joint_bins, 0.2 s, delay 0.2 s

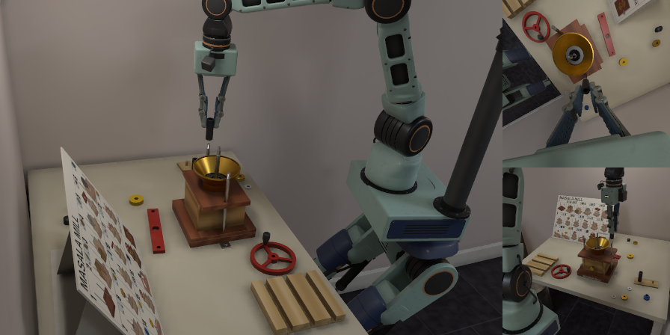R joints -26 21 -44 91 14 74 -108, 507 -66 261, 0 -1 -100, 100 -3 0, 17. Torso joints 303. Camera 648 1057 783, -19 -85 -50, -98 16 11

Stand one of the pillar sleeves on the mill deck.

128 128 128 128 128 128 128 14 128
